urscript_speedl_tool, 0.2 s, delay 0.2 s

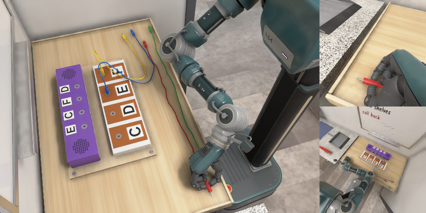R 135 826 291, 16 86 -48, -94 0 -33, 1, tips 17 34 107, 18 57 109, 7 43 74, -10 40 66, -21 39 59. Base. Camera 824, 0 82 58, 100 1 0

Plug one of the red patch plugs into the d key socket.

speedl(in_tool([0.021, 0.000, -0.039, 0.00, 0.00, 0.00]), a=5)
rq_move(255)
set_thumb([0.000, 0.014, -0.006])
set_index([0.000, -0.010, -0.007])
set_middle([0.000, 0.000, -0.005])
set_ring([0.000, -0.005, -0.005])
set_little([0.005, 0.000, -0.007])
set_base([0.000, 0.000, 0.00])
